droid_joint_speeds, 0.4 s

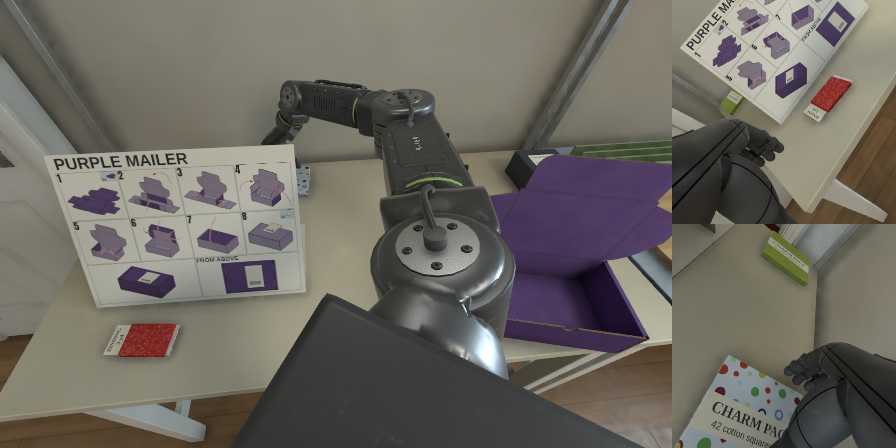R joints 72 71 -83 55 108 -55 -39, 528 -567 890, -14 -5 -99, 95 27 -15, 81, tips 13 -10 103, 18 89 104, 3 89 106, -11 89 102, -23 85 87. L joints 85 47 -85 91 -76 63 147, 547 148 981, -2 6 -100, -29 95 7, 81, tips 13 10 103, 17 -88 104, 3 -89 105, -10 -89 102, -24 -87 86. Torso joints 713. Base. Head -62 49. Camera 91 -70 1381, 31 -58 -75, -88 -47 0

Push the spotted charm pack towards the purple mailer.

[0.00, -0.13, -0.01, -0.06, -0.06, 0.02, 0.10, 0.00, 0.000, 0.000, 0.000, 0.000, 0.000, 0.000, 0.000, 0.000, 0.000, 0.000, 0.000, 0.000, 0.000, 0.000, 0.000, 0.00, 0.00, 0.00, -0.01, 0.00, 0.00, 0.00, 0.00, 0.000, 0.000, 0.000, 0.000, 0.000, 0.000, 0.000, 0.000, 0.000, 0.000, 0.000, 0.000, 0.000, 0.000, 0.000, 0.000, 0.000, 0.000, 0.000, 0.00, 0.00]
